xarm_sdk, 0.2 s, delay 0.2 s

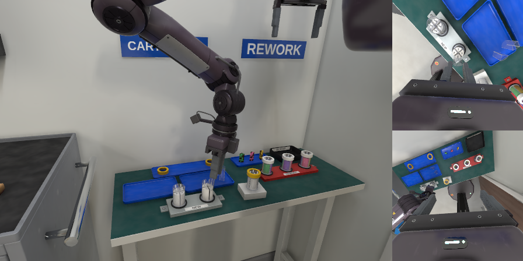R 444 29 496, 0 0 -100, 0 -100 0, 110. L 329 261 109, -2 12 -99, 85 -53 -8, 25. Base. Camera -216 367 439, 94 -8 -34, -8 -100 2
right.set_servo_cartesian([443.6, 29.5, 495.9, 179.9, 0.1, 0.0])
right.set_gripper_position(850)
left.set_servo_cartesian([328.5, 261.0, 109.1, -175.2, -5.1, 57.8])
left.set_gripper_position(191)
base.move(0.0, 0.0, 0.0)

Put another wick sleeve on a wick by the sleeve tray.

right.set_servo_cartesian([443.1, 29.9, 496.0, 179.9, 0.1, 0.0])
left.set_servo_cartesian([328.9, 264.6, 104.5, -177.8, -2.2, 58.0])
left.set_gripper_position(179)
